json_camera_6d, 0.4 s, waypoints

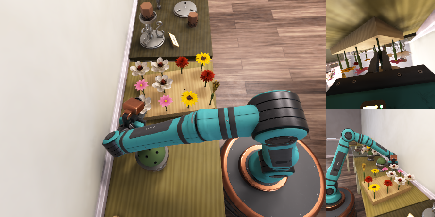R -95 9 903, 40 -59 71, -91 -32 25, 10. Base. Camera 888, -9 -44 -89
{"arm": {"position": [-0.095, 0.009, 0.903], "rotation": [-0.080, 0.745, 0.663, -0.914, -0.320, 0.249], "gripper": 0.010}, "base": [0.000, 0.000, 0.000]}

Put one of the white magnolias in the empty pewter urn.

{"arm": {"position": [-0.102, -0.009, 0.845], "rotation": [-0.018, 0.760, 0.650, -0.931, -0.251, 0.267], "gripper": 0.000}, "base": [0.000, 0.000, 0.000]}
